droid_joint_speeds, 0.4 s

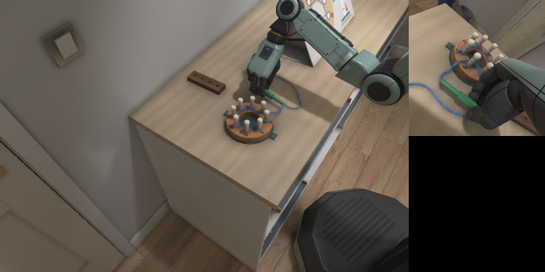R joints -7 19 92 35 -107 -83, 554 166 840, 8 -5 -100, -19 98 -6, 12, tips 20 40 148, 31 72 149, 8 70 149, -13 51 68. Torso joints 643. Base. Camera 34 712 1539, 54 -30 -79, -58 -81 -9

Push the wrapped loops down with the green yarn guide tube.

[0.01, 0.14, -0.39, 0.11, -0.01, -0.19, 1.00, 0.000, 0.000, 0.000, 0.000, 0.000, 0.000, 0.000, 0.000, 0.000, 0.000, 0.000, 0.000, 0.000, 0.000, 0.000, 0.000]
